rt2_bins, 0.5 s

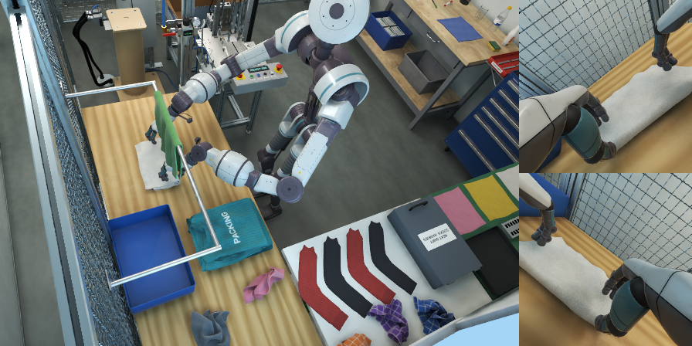R 737 -136 55, 7 1 -100, 99 15 7, 46, tips 22 25 153, 30 91 154, 6 91 155. L 733 100 53, 7 -1 -100, -99 13 -7, 46, tips 22 -25 153, 30 -91 155, 6 -91 154. Base. Camera 995 1077 1669, -35 -44 -82, -91 37 19

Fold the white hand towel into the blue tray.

0 124 128 112 128 128 128 156 128 128 128 128 128 128 128 128 128 127 128 112 128 128 128 155 128 128 128 128 128 128 128 128 128 128 128 128
